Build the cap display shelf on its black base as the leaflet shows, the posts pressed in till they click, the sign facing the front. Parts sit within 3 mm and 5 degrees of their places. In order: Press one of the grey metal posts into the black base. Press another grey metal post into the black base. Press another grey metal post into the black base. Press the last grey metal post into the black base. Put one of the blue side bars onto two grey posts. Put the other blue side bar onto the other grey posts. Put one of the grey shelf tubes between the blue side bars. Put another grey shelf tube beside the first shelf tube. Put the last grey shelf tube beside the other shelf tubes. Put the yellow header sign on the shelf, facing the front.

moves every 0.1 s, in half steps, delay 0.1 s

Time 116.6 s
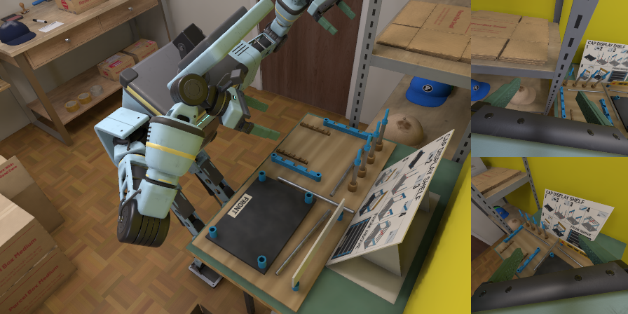C545 R509636418582557512518495402110e433655362 L582641550565553446432508427110e523679613

hold
R500494500 L500494500
R498480502e504486504 L498482502e506488496
R496464502498500498500e504474506 L496464502500500498500e508476494
R496450502e502460508 L498450502498500498500e508462494
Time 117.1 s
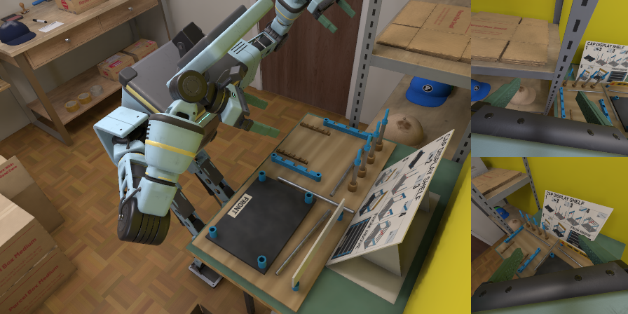C545 R509632419582556512518495402110e434654362 L581638551565553446432508427110e524678613

R498448502e500456508 L498448500e506456496
R498450502e496456508 L498450500e502454498
R498452502e492456508 L498452500500500498500e498454500
R498454500500500498500e488456508 L498454502e496456502
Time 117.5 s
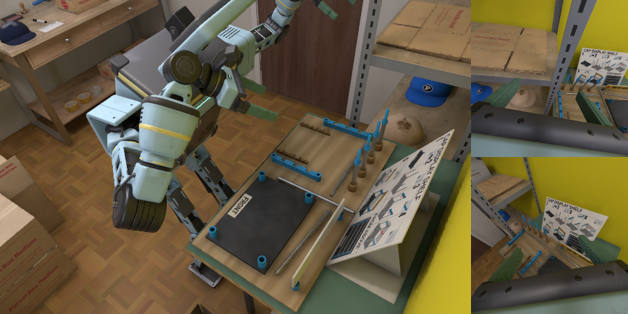C545 R508621419582556511518494402110e434645364 L581627551566552445432508427110e525668612

R500460500e486462508 L498462502e496460502
R500462500e486462510 L500464500e494460502
R500458500e484456512 L500458498e492454504
R500464498500500502500e484462512 L502462498e492456504
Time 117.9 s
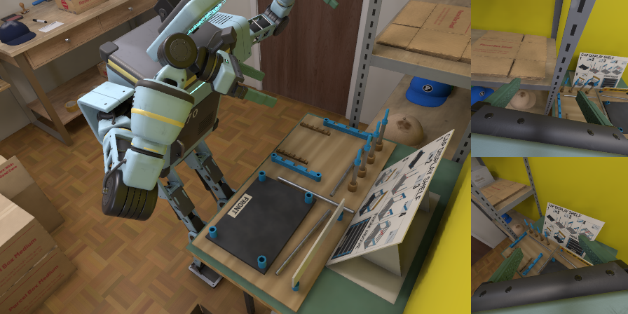C545 R508611419583555511518494402110e431636366 L581617551566551445433509427110e524659612

R504478496e482472512 L504476498500500502500e490462504
R508492496502500502500e480484512 L506490496502500502500e490474504
R508506494e490498506 L506504496502500504500e496490500
L504506496
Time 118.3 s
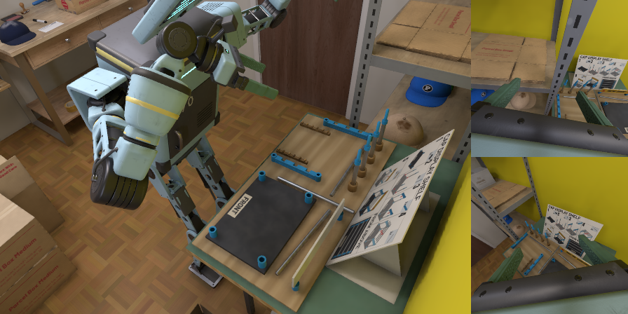C545 R509607419582556512518495402110e427629368 L581613551565552446432508427110e522651613

R502506498500500502500
hold
L496496502500500498500
R498498502 B497499499
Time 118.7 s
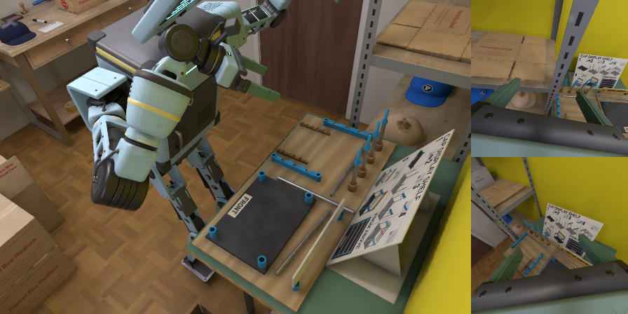C545 R509608418581557512518495402110e427630368 L582614550565553446432508427110e522650613

L500498500 B487497495
B472494490
B458490485
B451488483
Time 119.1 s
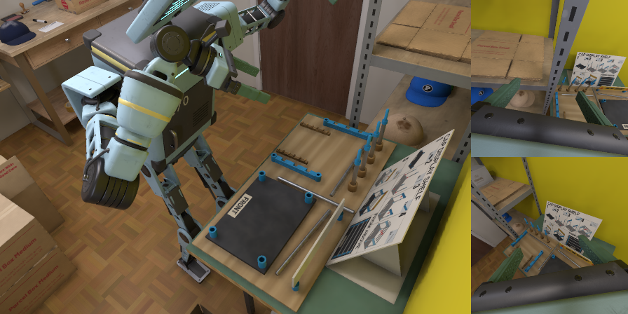C545 R501609419581557511516496401110e420630370 L577615550564554444431508428110e519651614

B452489484
B461491487
B476495491
B493498495
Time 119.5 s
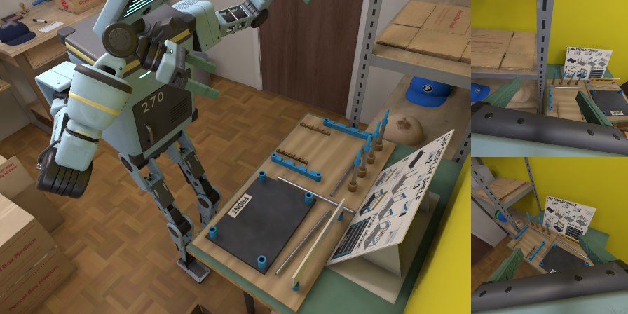C545 R477608424582556507511495401110e395630379 L558613552562553442428508431110e505651617

B504495491
B509488480
B511481467
B512474456
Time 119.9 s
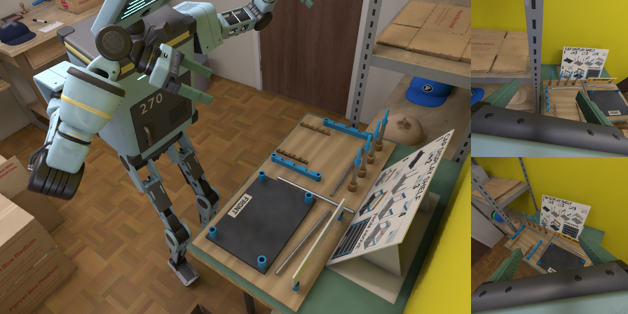C545 R474608418582557503507495400110e388630377 L561614541559553439425508435110e506651612

B514469448
B515467444
B516466442
B516466442
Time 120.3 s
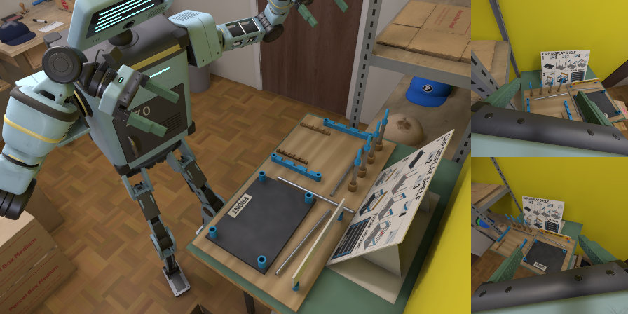C545 R453608393582557490491495401110e365630368 L559614501548553430415508447110e517651582

B515468445
B513472452
B511477460
B508483471
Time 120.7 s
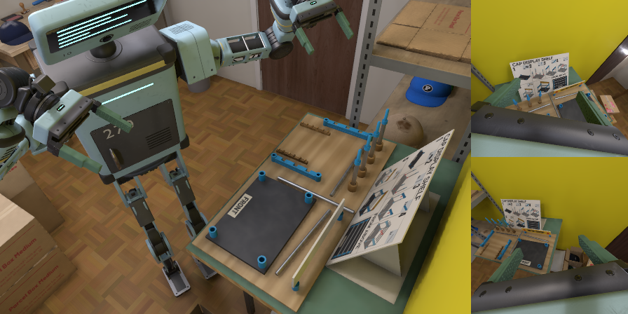C545 R430608372579557477476495403110e337630361 L551614462537553424408508461110e523650548

B505490483
hold
hold
hold
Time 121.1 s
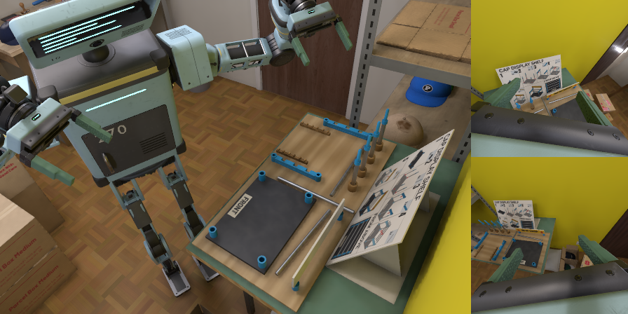C545 R423608367578557474472495404110e327630360 L547614452534553422407508465110e523650535

hold
hold
L508528498502494502460
L522558502504488502460
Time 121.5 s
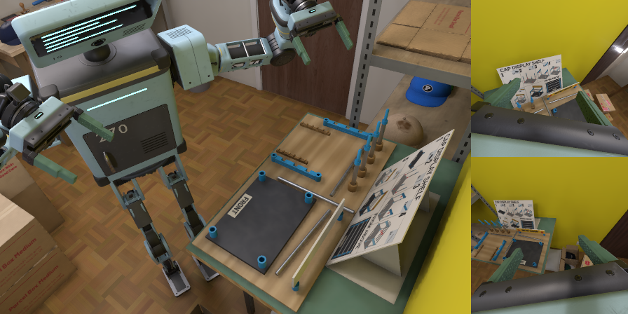C545 R423608368578557474472495404110e328630360 L548614453534553422407508465108e523651536

L534584502504484504460
L538596502504482506460
L538602502506480506463
L538602502506480504500
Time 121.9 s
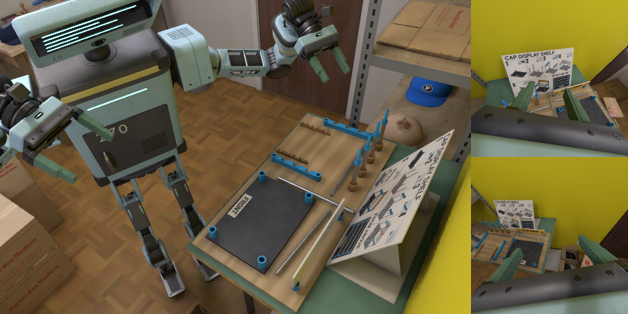C545 R423608368578557474472495404110e328630360 L555633453541557429412506454050e520663534

L538600504506480506500
L538600504506480506500
L538602504504480506500
L536602504504480506500
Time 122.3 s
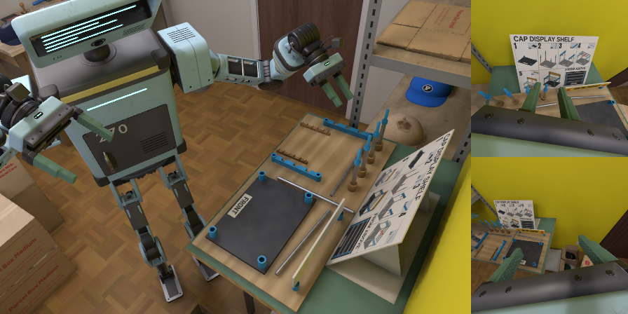C545 R423608368578557474472495404110e328630360 L564655454549561438419505441034e514676535

L536600504504480506500
L536600504504480506500
L536600504504480506500
L538600504504480506500
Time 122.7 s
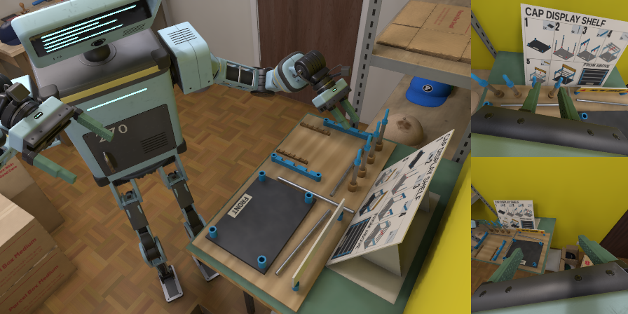C545 R423608368578557474472495404110e328630360 L572677455554565447429503430034e508685536

L538598502502480506500
L534594502502482506500
L526576502502486506500
L518552502502490504500
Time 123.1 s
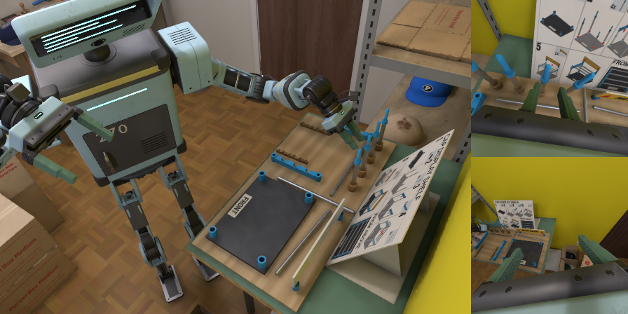C545 R423608368578557474472495404110e328630360 L580698455558569456439501421034e503691534

L510526500500494502500
L502508500
hold
hold
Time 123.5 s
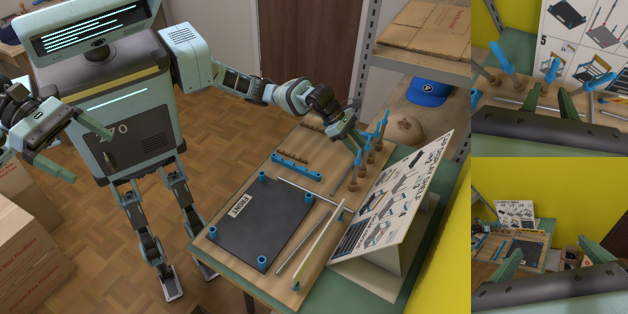C545 R423608368578557474472495404110e328630360 L582703455558570459442500418034e503693532

hold
hold
hold
L502500502
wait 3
L514512496500498500500
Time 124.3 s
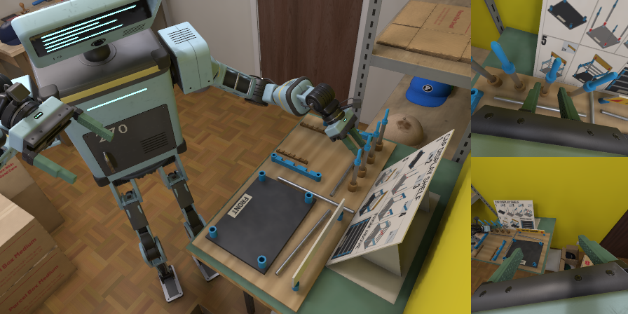C545 R423608368578557474472495404110e328630360 L582703456558570459442500418034e503693532

L526526490
L530532484
L528532484
L520522488
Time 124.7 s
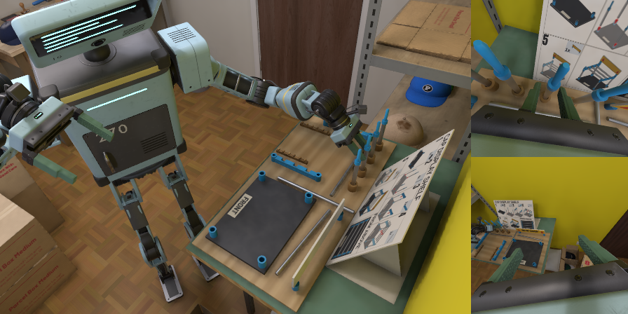C545 R423608368578557474472495404110e328630360 L587708453558570459443500418034e504693530

L510514492
L504506496
hold
hold
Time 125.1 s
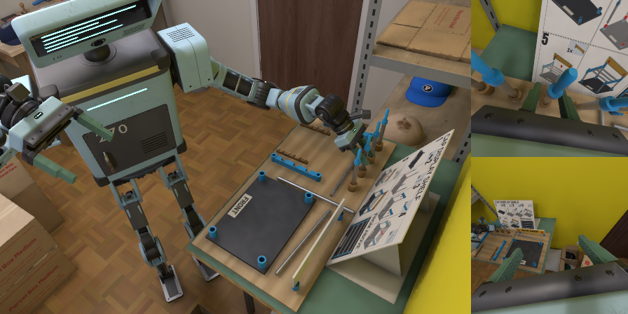C545 R423608368578557474472495404110e328630360 L589711452558570459443500418034e505693527

L500500500500500500466
hold
hold
hold
hold
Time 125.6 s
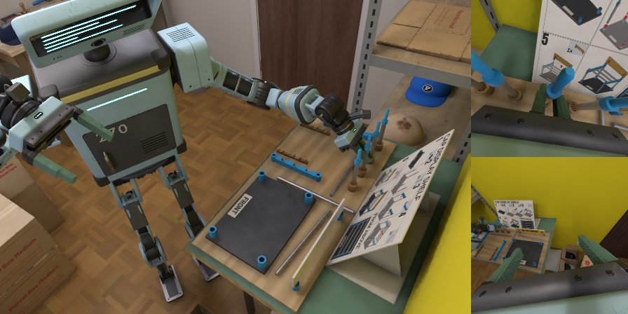C545 R423608368578557474472495404110e328630360 L589711452558570459443500418013e505693527

hold
L500494500
L500470500
L496442500
L474428498
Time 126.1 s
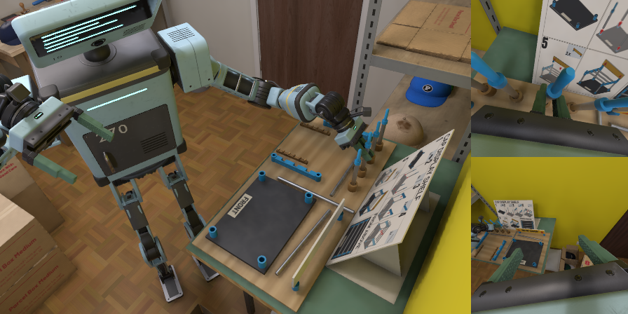C545 R423608368578557474472495404110e328630360 L589706452559570459443500418013e506692527

L450432498500502500500
L422456492500504500500e484510514
L404482484500504500500e474524510
L402494466500506500500e480522500
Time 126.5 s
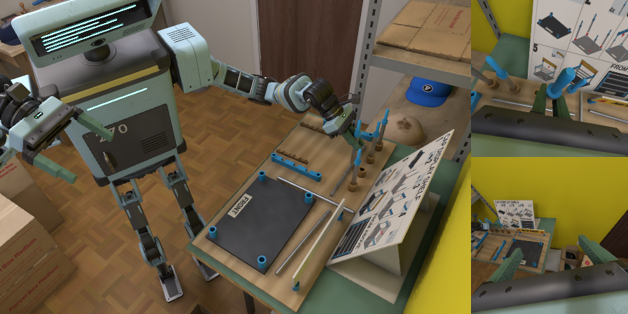C545 R423608368578557474472495404110e328630360 L576694451558570458441500419013e506690530

L408496446500508502500e494514484
L422492426500510502500e508508462
L434494414500510500500
L438494408500510500500
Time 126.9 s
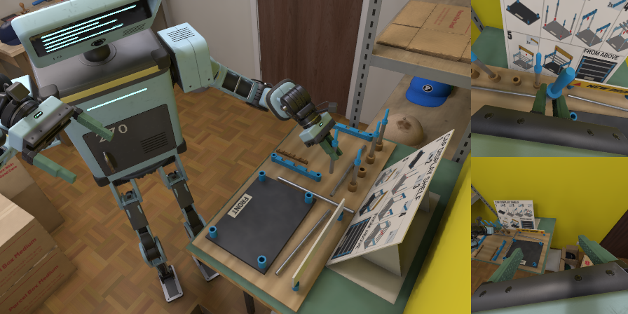C545 R423608368578557474472495404110e328629360 L558693438555570455437500423013e504694526

L440492408500510500500
L440490408500510500500
L438492410500510500500
L436494412500512502500e514488432
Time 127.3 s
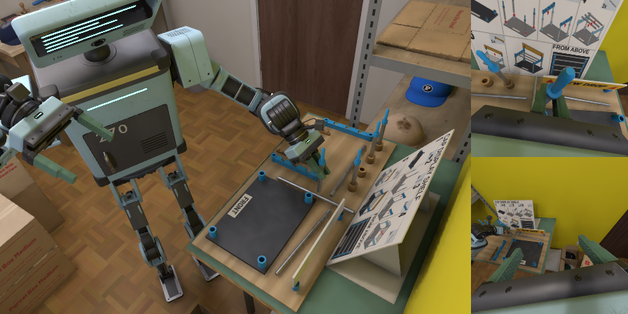C545 R423608368578557474472495404110e328630360 L545692418552570452432501427013e508695511

L432494412500512500500e524472440
L432494416498510500500e524470438
L428498418498510502500e520470436
L426498422500510502500e512474432
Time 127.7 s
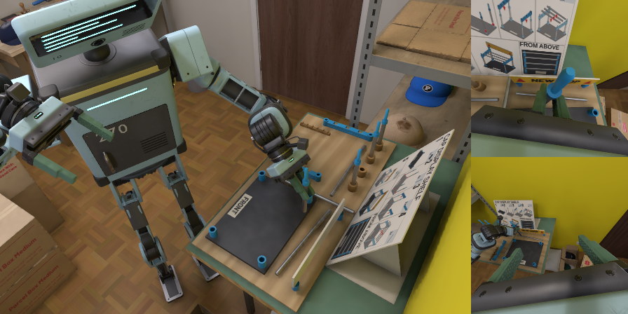C545 R423608368578557474472495404110e328629360 L531691399548570448426500432013e511691496

L424496424500510500500e506470430
L420500424500510500500e504466430
L420500426498510500500e502462428
L420506428500510502500e494468428
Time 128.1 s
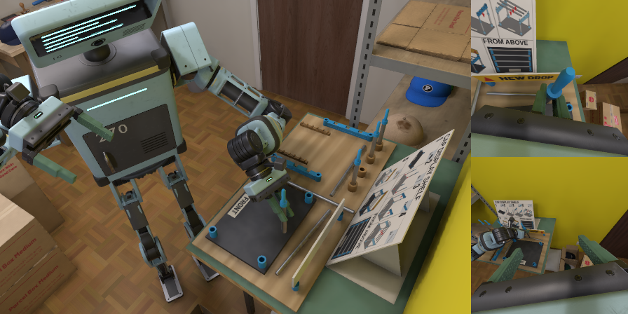C545 R423608368578557474472495404110e328629360 L514690382545570444422500437013e513684481

L426512434500508502500e484478432
L446520452500506500500e488484456
L470532474500504500500e496490482
L490522492e502494498
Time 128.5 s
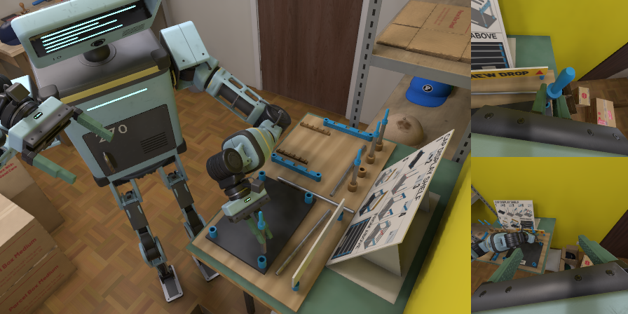C545 R423608368578557474472495404110e328629360 L500694370542570443419500442013e511679467

L498506498
hold
hold
hold
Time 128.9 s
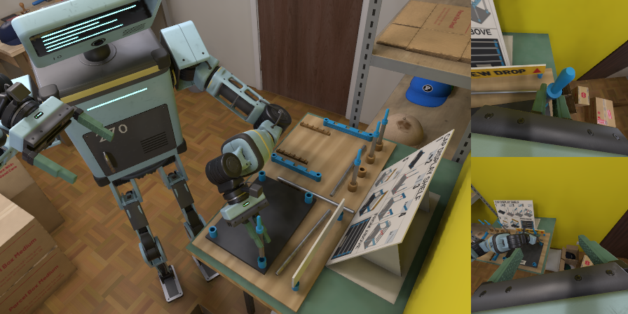C545 R423608368578557474472495404110e328630360 L500696369541570442419500442013e511678467

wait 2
L498510502
L496518502498502500500
L498520502
L500518500
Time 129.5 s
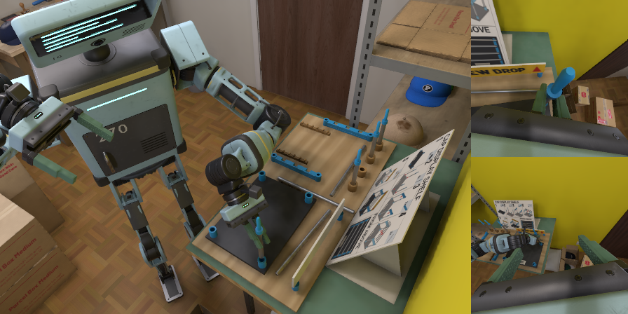C545 R423608368578557474472495404110e328630360 L499698370541570442418499442013e511679468

L500518500
L500518500
L500520500
L500522500
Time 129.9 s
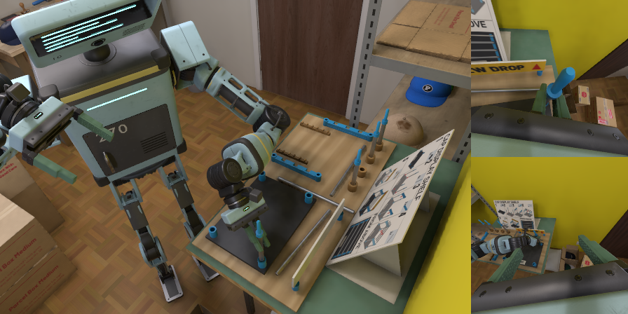C545 R423608368578557474472495404110e328630360 L499702370541570441418499443013e511680469

L500522500
L500522502
L500520502
L500518500
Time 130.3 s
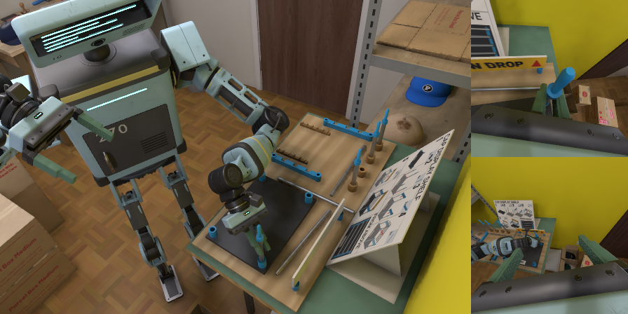C545 R423608368578557474472495404110e328630360 L499706370540570441418499443013e510682470

L500520500
L500526500
L500528500
L500528504
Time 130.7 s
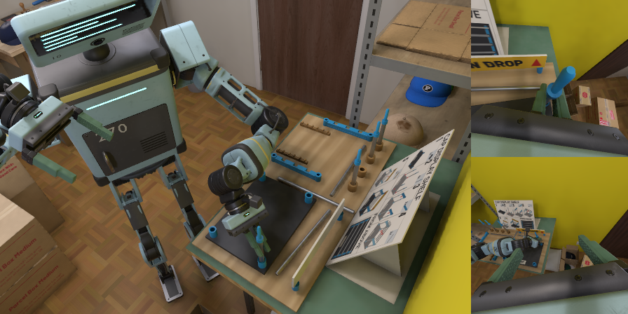C545 R423608368578557474472495404110e327630360 L499707369541569440418499443013e509683470

hold
hold
L500516504
L500506504
L500500504
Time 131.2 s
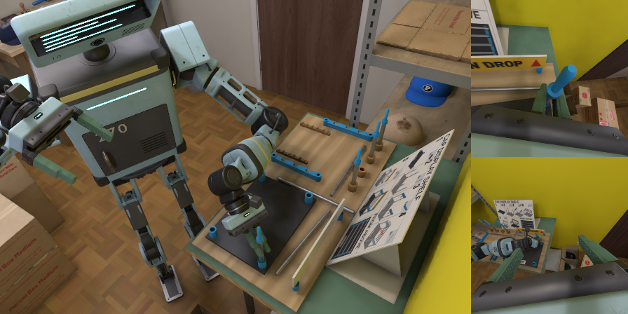C545 R423609368578557474472495404110e327630360 L499707369541569440418499443013e509683470

L500496504
L500494504
hold
hold
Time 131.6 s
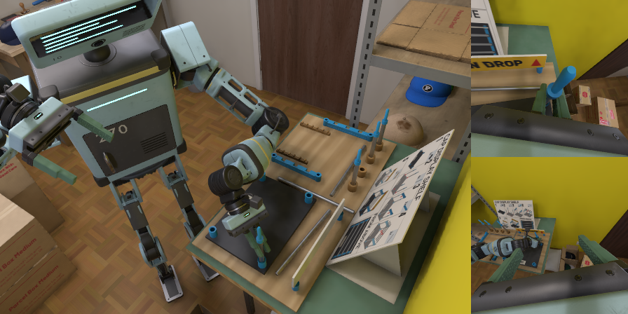C545 R423608367578557474472495404110e328630360 L499707369541570441418499443013e510683470

hold
L500498502500500500500
hold
hold
hold
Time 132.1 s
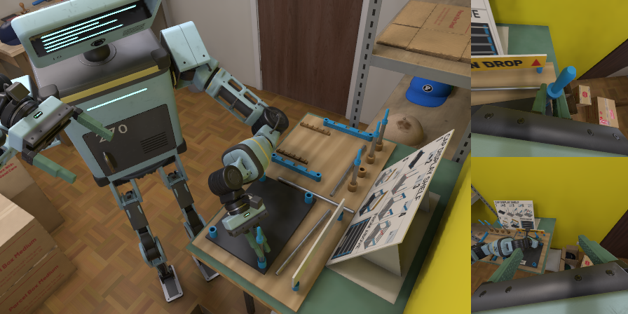C545 R423608368578557474472495404110e328629360 L499707369541570441418499443013e509683470

L500500500
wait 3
L500500500500500500519
hold
hold
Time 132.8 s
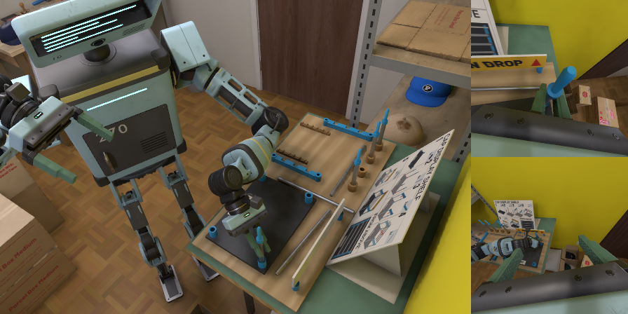C545 R423608368578557474472495404110e328629360 L499707369541570441418499443021e509683470

hold
hold
L492498516
L478492538
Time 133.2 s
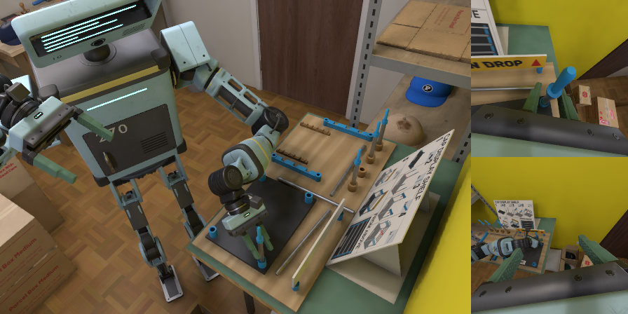C545 R423608368578557474472495404110e328630360 L499707370541570441418499443032e509683470

L484486556
L510480562502498500503
L538482568
L556484574500498500500
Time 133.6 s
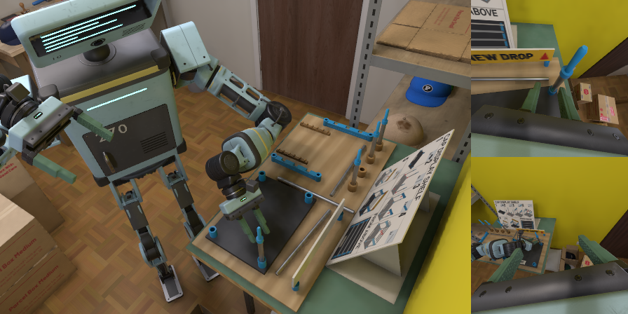C545 R423608368578557474472495404110e328630360 L498704382541570441418500442035e513683477

L560490584500496500500
L552496592500494500500
L550500594500494500500
L556502592500492500500e528442604
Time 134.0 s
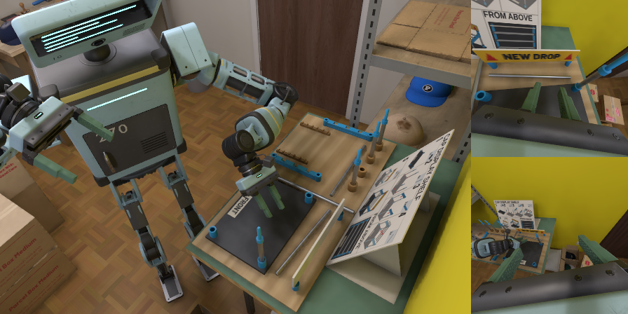C545 R423608368578557474472495404110e328630360 L510702400543569442420499440035e521677497

L564502586502492502500
L570502582502494502500
L576502576500494500500
L582502568500494500500
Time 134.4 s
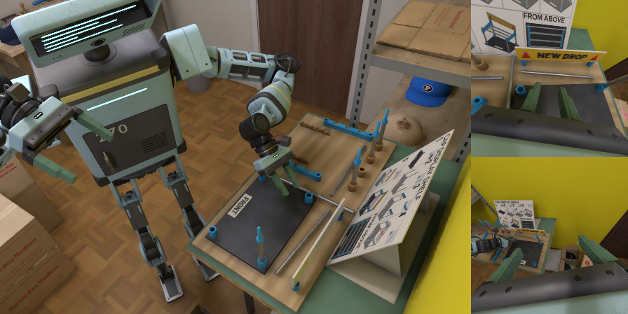C545 R423608368578557474472495404110e327630360 L524702419545570445423499436035e525663519

L590502558500494500500
L596502552500494500500
L598502546500494500500
L600502542
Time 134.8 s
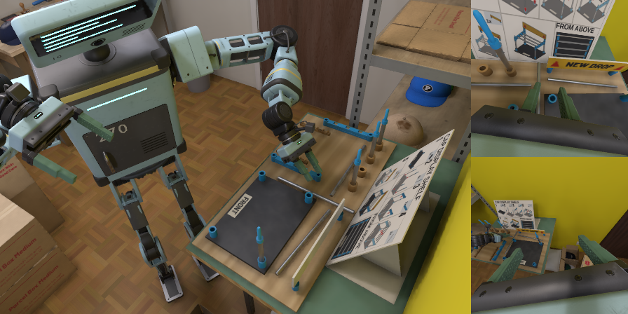C545 R423608368578557474472495404110e327630360 L544702431548570447426499433035e525645533

L600502540502496500500
L598502540500494500500
L584500532
L564500526500498500500
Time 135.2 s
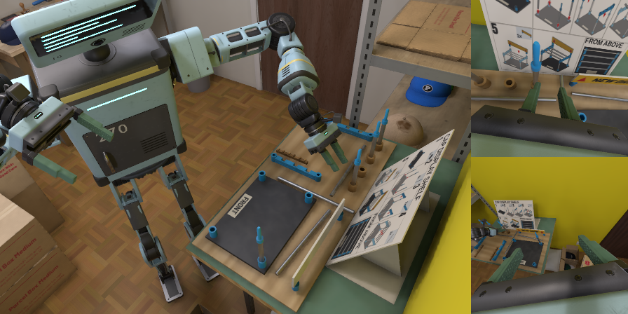C545 R423608368578557474472495404110e327630360 L565703440549570448428499430035e523636538

L538500516
hold
hold
hold
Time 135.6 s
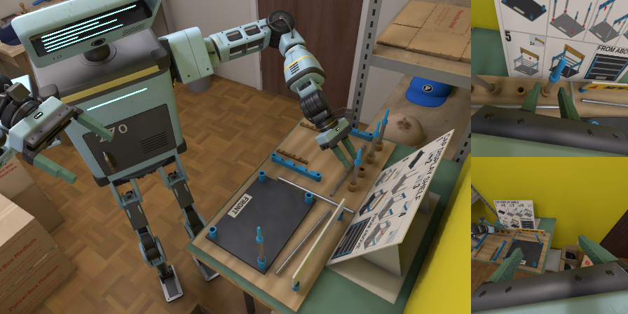C545 R423608368578557474472495404110e327630360 L572703442550570449429499430035e523634538

hold
L500500500500498500500
hold
L506508492
L514522480
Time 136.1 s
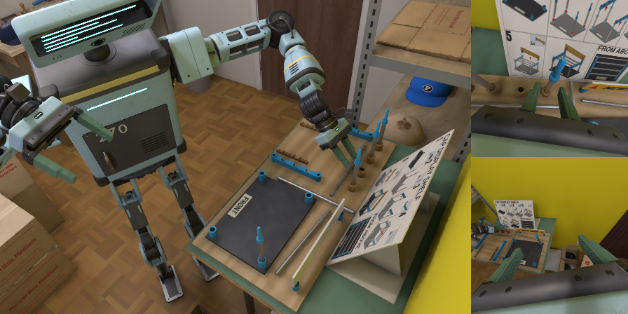C545 R423608368578557474472495404110e328630360 L572703442550570449429499429035e523635538

L520532472502498500500
L524536472
L520528478
L512516488
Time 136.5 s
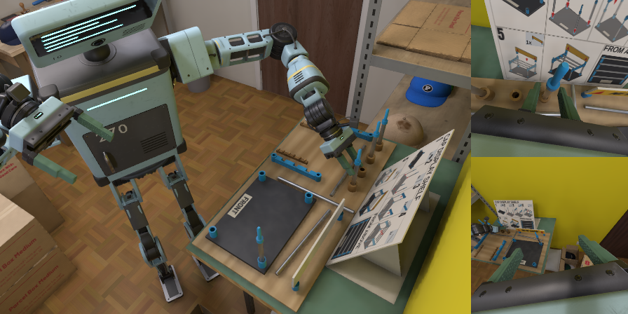C545 R423608368578557474472495404110e328630360 L576709437550571450430500429035e525645534

L506506494
hold
hold
L500502500500500500465
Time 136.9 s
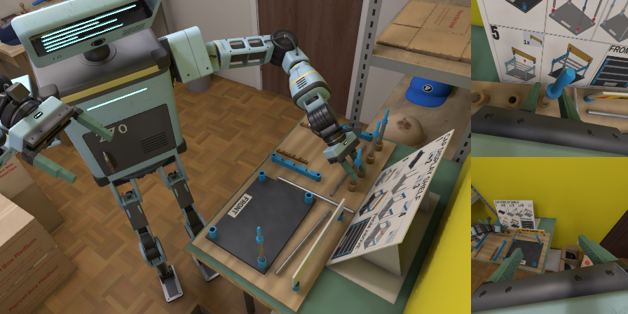C545 R423608368578557474472495404110e328629360 L577711436551570450430500429035e525648532

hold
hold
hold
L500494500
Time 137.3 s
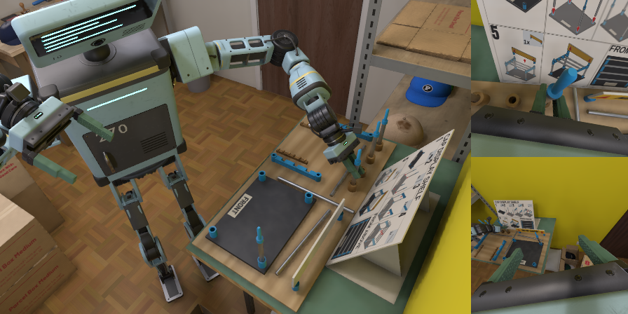C545 R423608368578557474472495404110e328630360 L577711435551570450430500429013e525648532

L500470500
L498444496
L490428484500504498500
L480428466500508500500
